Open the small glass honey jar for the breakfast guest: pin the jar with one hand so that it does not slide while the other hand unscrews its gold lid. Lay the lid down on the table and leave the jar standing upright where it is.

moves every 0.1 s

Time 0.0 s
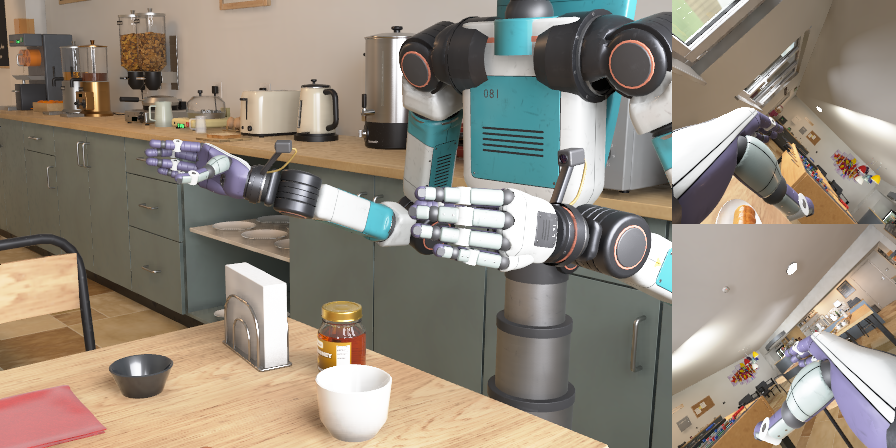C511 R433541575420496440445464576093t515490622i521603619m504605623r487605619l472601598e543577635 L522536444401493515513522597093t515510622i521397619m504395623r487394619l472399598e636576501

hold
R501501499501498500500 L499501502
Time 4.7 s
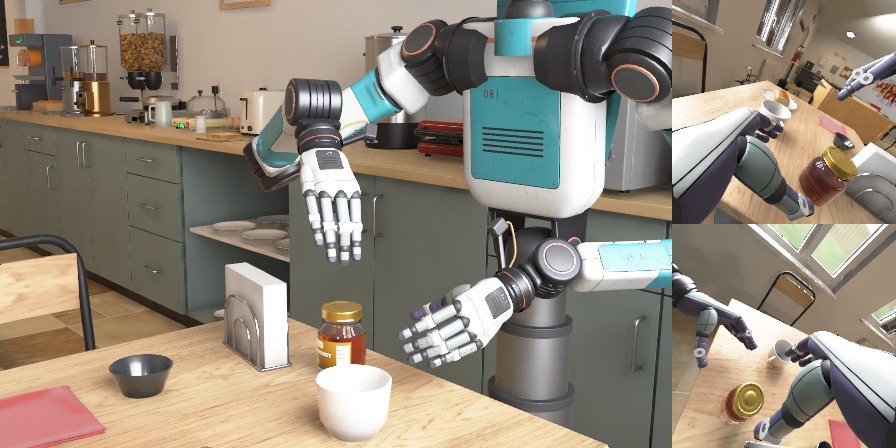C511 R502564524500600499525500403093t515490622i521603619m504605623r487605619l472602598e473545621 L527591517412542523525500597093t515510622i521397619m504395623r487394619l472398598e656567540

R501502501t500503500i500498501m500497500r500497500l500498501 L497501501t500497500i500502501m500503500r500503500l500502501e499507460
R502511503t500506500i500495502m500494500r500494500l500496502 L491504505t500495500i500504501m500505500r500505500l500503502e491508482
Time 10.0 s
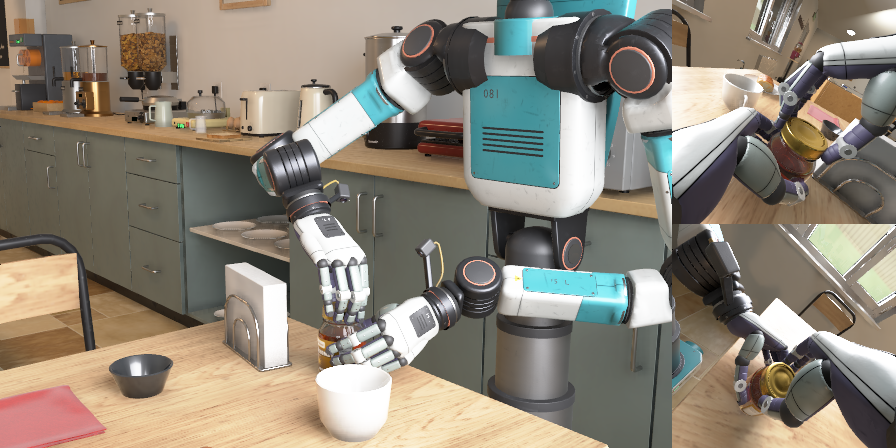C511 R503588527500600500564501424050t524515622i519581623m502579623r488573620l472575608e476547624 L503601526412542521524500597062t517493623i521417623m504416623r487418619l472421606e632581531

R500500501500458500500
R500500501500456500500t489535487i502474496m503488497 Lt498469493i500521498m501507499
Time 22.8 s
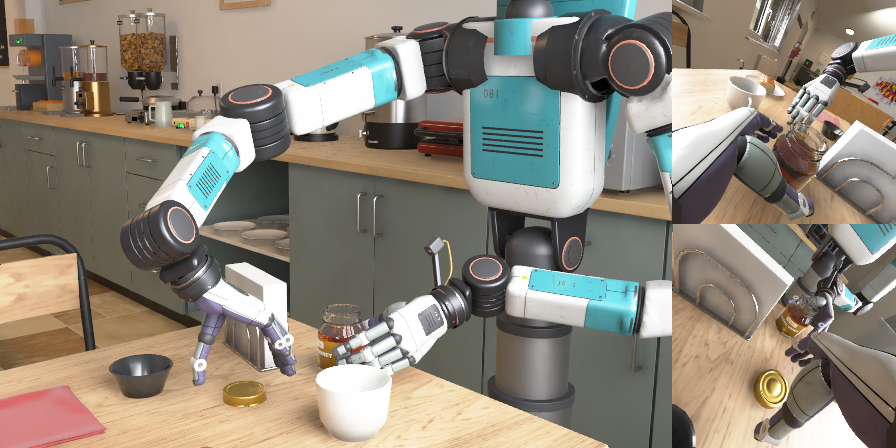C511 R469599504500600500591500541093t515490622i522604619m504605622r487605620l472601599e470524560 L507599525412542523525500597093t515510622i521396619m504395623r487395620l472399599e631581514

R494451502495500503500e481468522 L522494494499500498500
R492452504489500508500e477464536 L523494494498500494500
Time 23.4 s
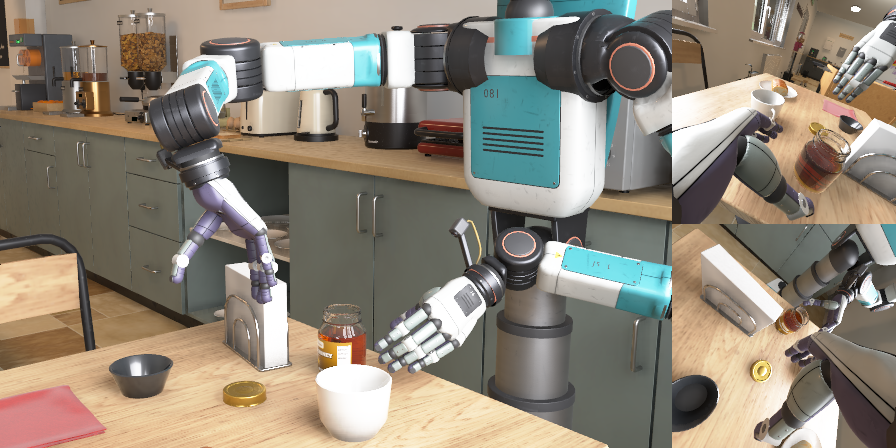C511 R462571506474591467586538535093t515490622i522604619m504605622r487605620l472601599e458504585 L521596521422559520525500597093t515510622i521396619m504395623r487395620l472399599e641576509

R486470506483500513500 L516494496497500490500
R485471506486499511500e498486533 L515495496498500492500e504497493
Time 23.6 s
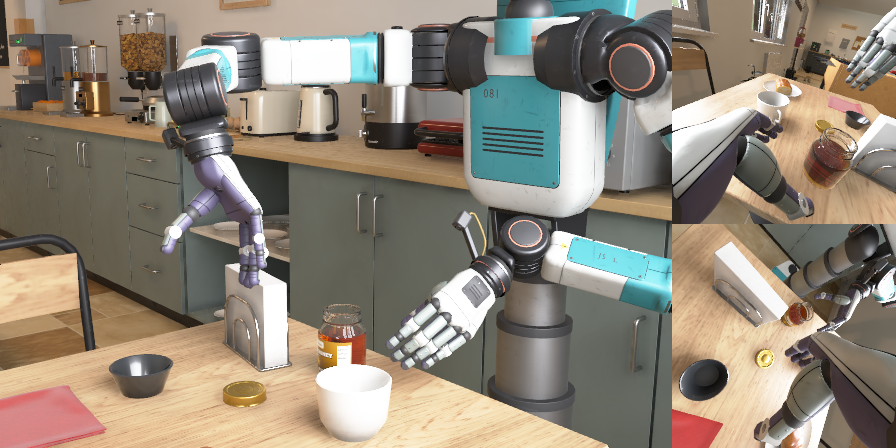C511 R458564507465583456582550529093t515490622i522604619m504605622r487605620l472601599e457501594 L525595521426565519525500597093t515510622i521396619m504395623r487395620l472399599e643575508

R487478505490499508500e500489524 L512496496499500494500e503497490
R490486503494500504500 L508497498499500497500e501497490
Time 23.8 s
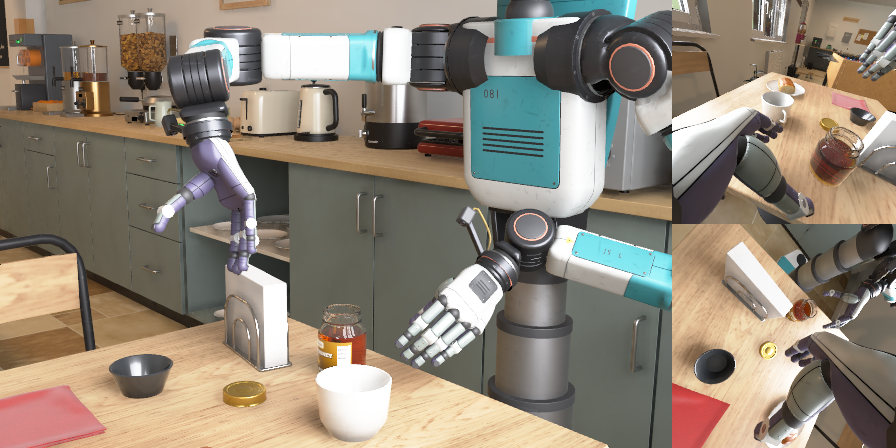C511 R455559508461578450579556526093t515490622i522604619m504605622r487605620l472601599e457498600 L527594520429568519525500597093t515510622i521396619m504395623r487395620l472399599e643575506

R494492501 L504498499e500498493
R498497501499500500500 L502499499
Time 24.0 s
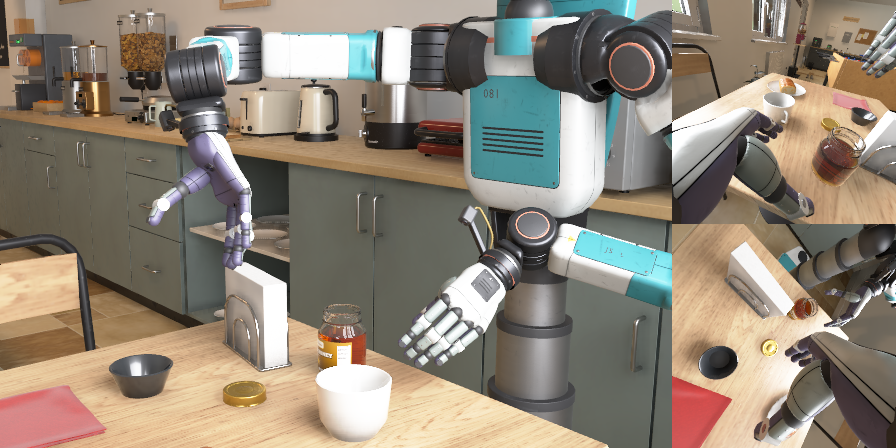C511 R454558508461577449578557525093t515490622i522604619m504605622r487605620l472601599e457498602 L528594520429568518525500597093t515510622i521396619m504395623r487395620l472399599e643574504

hold
R501500500
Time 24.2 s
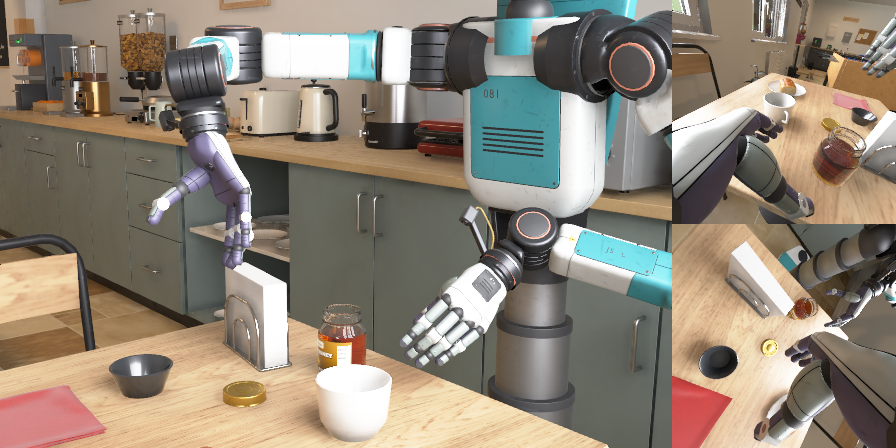C511 R454558508461576449578557525093t515490622i522604619m504605622r487605620l472601599e457498602 L528594520429568518525500597093t515510622i521396619m504395623r487395620l472399599e644574504

hold
hold
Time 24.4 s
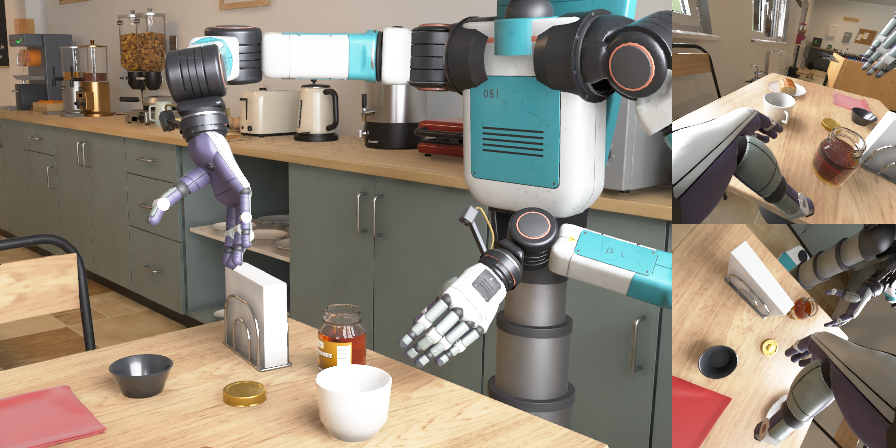C511 R454558508461577449578557525093t515490622i522604619m504605622r487605620l472601599e457498602 L528594519429568518525500597093t515510622i521396619m504395623r487395620l472399599e644574504

hold
hold
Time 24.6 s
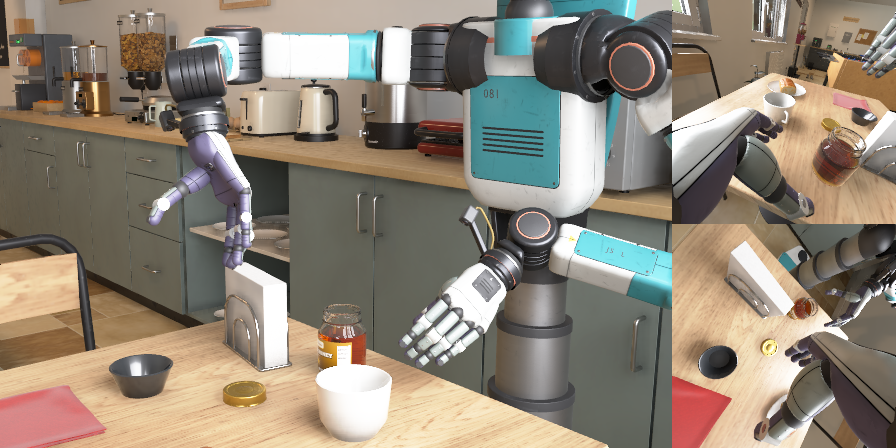C511 R454558508461577449578557525093t515490622i522604619m504605622r487605620l472601599e457498602 L528594520429568518525500597093t515510622i521396619m504395623r487395620l472399599e644574504

hold
hold
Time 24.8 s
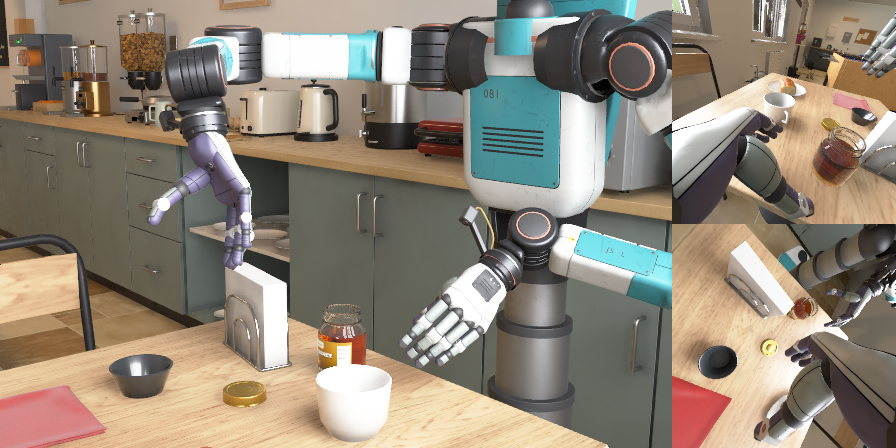C511 R454558508461577449579557525093t515490622i522604619m504605622r487605620l472601599e457498602 L528594520429568518525500597093t515510622i521396619m504395623r487395620l472399599e644574504

hold
hold
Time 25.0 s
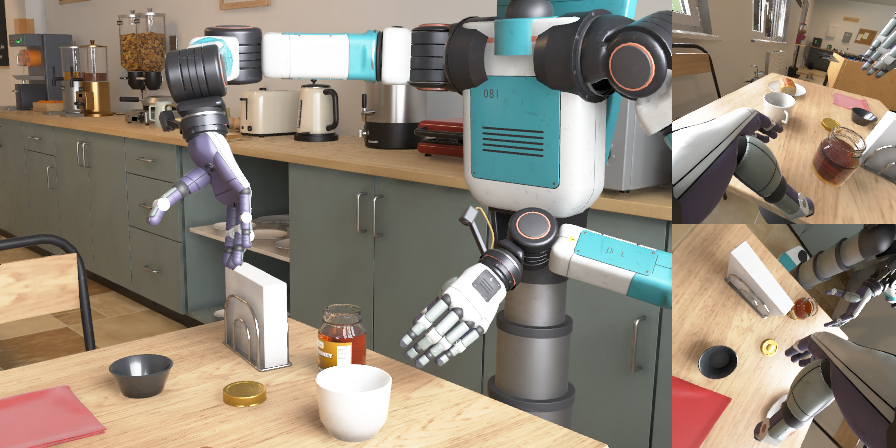C511 R454558508461577449579557525093t515490622i522604619m504605622r487605620l472601599e457498602 L528594520429568518525500597093t515510622i521396619m504395623r487395620l472399599e644574504

done
